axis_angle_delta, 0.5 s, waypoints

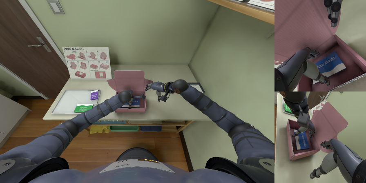R 506 -109 926, 9 10 -99, 69 71 14, 96, tips 15 -12 123, 21 106 124, 4 106 125, -12 106 122, -28 105 102. L 514 52 842, 0 0 -100, -100 0 0, 95, tips 15 9 124, 21 -100 126, 4 -102 125, -13 -102 122, -28 -102 104. Base. Head 0 52. Camera 125 0 1449, 62 0 -79, 0 -100 0

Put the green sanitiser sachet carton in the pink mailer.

right position: 0.0 0.0 0.0; thumb: 0.0 0.0 0.0; index: 0.0 0.0 0.0; middle: 0.0 -0.1 0.0; ring: 0.0 0.1 0.0; little: 0.1 -0.1 0.0
left position: -1.7 6.0 4.8; rotation: 0.34 0.89 -0.31 0.2; gripper: 8.2; thumb: 0.0 -1.0 0.1; index: 0.0 0.6 0.0; middle: 0.0 0.7 0.0; ring: 0.0 0.8 -0.1; little: 0.0 0.7 0.3
base: 0.0 0.0 0.0
head: -0.1 0.0
